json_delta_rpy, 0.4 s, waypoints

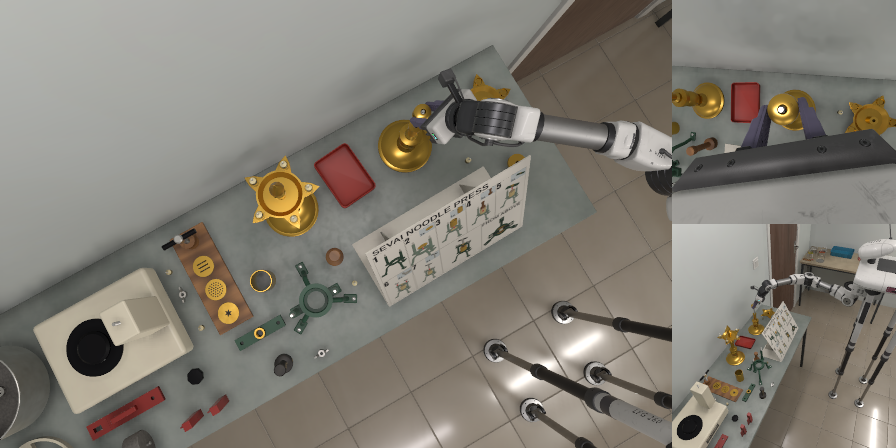R 944 269 1049, 49 19 -85, 32 -95 -3, 38. Base. Camera 729 599 2056, 9 -5 -99, -48 -88 0

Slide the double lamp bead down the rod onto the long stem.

{"arm": {"position": {"x": -1.1, "y": -0.2, "z": -55.3}, "grip": 0.25}, "base": {"forward": 0.0, "left": 0.2, "turn_left": 0.0}}
